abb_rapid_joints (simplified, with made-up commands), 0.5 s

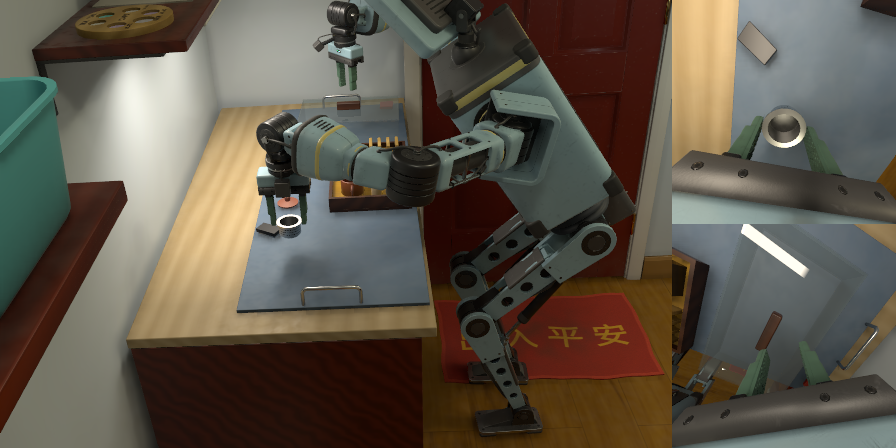R joints 143 66 -89 113 -75 104 10, 450 -337 155, 0 0 -100, 63 -77 0, 42. L joints 136 53 -93 86 97 -97 -57, 571 355 106, 0 0 -100, -100 0 0, 57. Torso joints 312. Base. Camera 359 1755 931, 7 -85 -52, -100 -3 -7
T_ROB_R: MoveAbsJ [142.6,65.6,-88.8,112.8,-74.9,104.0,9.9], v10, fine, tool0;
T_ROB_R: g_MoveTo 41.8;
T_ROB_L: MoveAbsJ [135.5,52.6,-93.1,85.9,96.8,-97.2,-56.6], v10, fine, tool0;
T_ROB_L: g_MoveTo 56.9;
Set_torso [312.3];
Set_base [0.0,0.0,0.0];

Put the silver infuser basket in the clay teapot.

T_ROB_L: MoveAbsJ [137.6,47.3,-90.1,105.3,102.5,-97.5,-31.4], v300, fine, tool0;
T_ROB_L: g_MoveTo 47.0;
Set_base [0.0,-0.1,0.0];
